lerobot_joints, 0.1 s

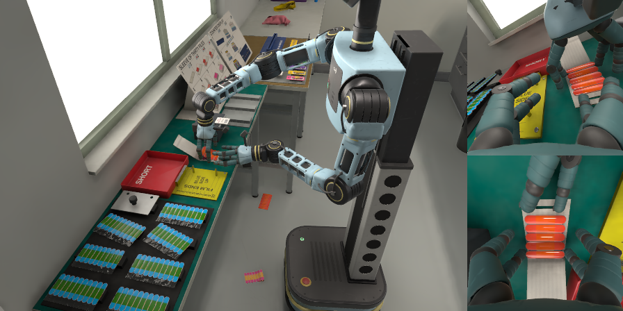R joints 69 10 -84 55 71 -80 -38, 562 -67 824, 1 0 -100, 11 99 0, 92, tips 18 -54 131, 19 54 131, -19 39 131, -19 -39 131. L joints 0 5 -48 92 -76 -48 150, 511 11 854, 99 -1 -16, -8 -91 -40, 87, tips 19 88 118, 19 -15 131, -19 -15 131, -19 65 132. Torso joints 712. Base. Camera 335 1083 1675, 9 -79 -60, -100 -8 -3
{"right_j1.pos": 69.4, "right_j2.pos": 10.4, "right_j3.pos": -84.1, "right_j4.pos": 54.8, "right_j5.pos": 71.4, "right_j6.pos": -79.5, "right_j7.pos": -38.4, "right_grip.pos": 82, "right_thumb_x.pos": 18.2, "right_thumb_y.pos": -53.9, "right_thumb_z.pos": 131.2, "right_index_x.pos": 18.6, "right_index_y.pos": 53.8, "right_index_z.pos": 131.1, "right_middle_x.pos": -18.6, "right_middle_y.pos": 38.8, "right_middle_z.pos": 131.2, "right_ring_x.pos": -18.6, "right_ring_y.pos": -38.8, "right_ring_z.pos": 131.3, "left_j1.pos": -0.1, "left_j2.pos": 5.0, "left_j3.pos": -48.2, "left_j4.pos": 92.2, "left_j5.pos": -76.0, "left_j6.pos": -47.8, "left_j7.pos": 150.1, "left_grip.pos": 78, "left_thumb_x.pos": 19.0, "left_thumb_y.pos": 88.2, "left_thumb_z.pos": 118.4, "left_index_x.pos": 18.6, "left_index_y.pos": -14.7, "left_index_z.pos": 131.1, "left_middle_x.pos": -18.6, "left_middle_y.pos": -14.9, "left_middle_z.pos": 131.2, "left_ring_x.pos": -18.6, "left_ring_y.pos": 65.0, "left_ring_z.pos": 131.7, "t1.pos": 712.4, "forward.pos": 0.0, "left.pos": 0.0, "turn_left.pos": 0.0}

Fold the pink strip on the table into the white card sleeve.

{"right_j1.pos": 69.9, "right_j2.pos": 10.3, "right_j3.pos": -84.2, "right_j4.pos": 54.6, "right_j5.pos": 70.1, "right_j6.pos": -78.1, "right_j7.pos": -38.3, "right_grip.pos": 82, "right_thumb_x.pos": 18.2, "right_thumb_y.pos": -54.2, "right_thumb_z.pos": 131.2, "right_index_x.pos": 18.6, "right_index_y.pos": 54.2, "right_index_z.pos": 131.0, "right_middle_x.pos": -18.6, "right_middle_y.pos": 33.6, "right_middle_z.pos": 131.1, "right_ring_x.pos": -18.6, "right_ring_y.pos": -33.5, "right_ring_z.pos": 131.2, "left_j1.pos": -0.1, "left_j2.pos": 5.0, "left_j3.pos": -48.2, "left_j4.pos": 92.0, "left_j5.pos": -76.0, "left_j6.pos": -47.9, "left_j7.pos": 149.8, "left_grip.pos": 77, "left_thumb_x.pos": 19.0, "left_thumb_y.pos": 87.4, "left_thumb_z.pos": 118.8, "left_index_x.pos": 18.6, "left_index_y.pos": -14.8, "left_index_z.pos": 130.2, "left_middle_x.pos": -18.6, "left_middle_y.pos": -14.8, "left_middle_z.pos": 131.3, "left_ring_x.pos": -18.6, "left_ring_y.pos": 66.7, "left_ring_z.pos": 130.5, "t1.pos": 712.3, "forward.pos": -0.1, "left.pos": 0.0, "turn_left.pos": 0.0}
